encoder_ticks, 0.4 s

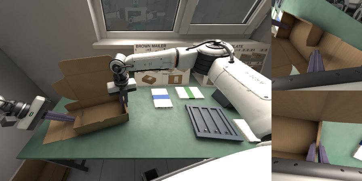R joints 95 18 -100 87 -85 81 -113, 478 -49 775, 0 0 -100, 4 -100 0, 9. L joints 80 65 -94 92 -56 60 -129, 476 235 761, 5 -63 -77, -60 60 -53, 0. Torso joints 231. Base. Head -16 44. Camera 149 -22 1204, 69 -20 -69, -27 -96 0
3127,2252,905,3042,1081,2971,757,9,2963,2792,974,3097,1407,2731,581,0,231,0,0,2048,1867,2548

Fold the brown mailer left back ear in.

3125,2251,903,3039,1080,2970,757,0,2914,2750,1020,2859,1516,2782,356,0,233,0,0,2048,1869,2549
